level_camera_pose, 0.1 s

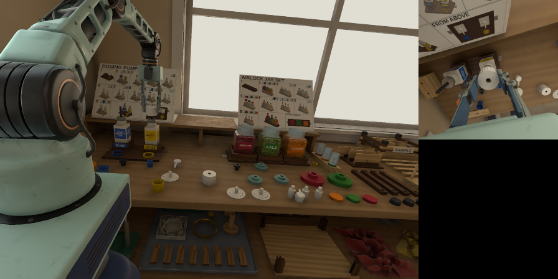R -249 210 930, 1 100 -1, 100 -1 1, 50. Base. Camera 1289, 3 35 94, 100 -8 0
R438553483501600499600499501050 B500500500

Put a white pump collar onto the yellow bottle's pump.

R438554483501600499600499501040
